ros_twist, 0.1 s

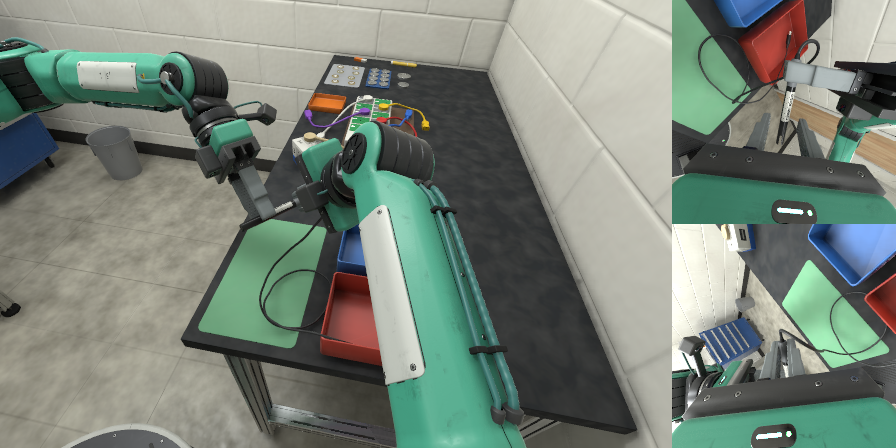R 645 11 217, -1 71 -71, -1 -71 -70, 11. L 575 17 223, -2 -77 -64, 0 -64 77, 40. Camera 424 -307 552, 48 52 -71, 76 -64 5

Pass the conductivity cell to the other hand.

right_twist: {linear: {x: 0.000, y: 0.000, z: 0.000}, angular: {x: 0.00, y: 0.00, z: 0.00}}
right_gripper: {position: 0.000}
left_twist: {linear: {x: 0.000, y: 0.122, z: 0.088}, angular: {x: 0.13, y: -0.03, z: 0.00}}
left_gripper: {position: 0.040}
